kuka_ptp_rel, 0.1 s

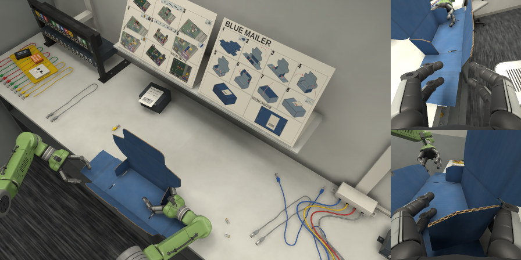R joints 18 22 31 18 117 -117 12, 589 -104 884, 15 97 -17, 98 -13 12, 82, tips 18 -49 147, 18 49 147, -18 49 146, -18 -49 147. L joints 30 -16 88 11 99 -125 8, 493 199 899, 18 -83 -53, -96 -2 -30, 48, tips 18 32 146, 18 -32 146, -18 -32 147, -18 32 147. Torso joints 700. Base. Camera 154 -579 2168, 50 32 -81, 53 -85 0

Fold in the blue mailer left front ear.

R: GRIP(67.1)
L: PTP_REL {A1 -0.23, A2 -3.09, A3 0.91, A4 1.80, A5 0.07, A6 1.59, A7 -2.10}
L: GRIP(48.7)
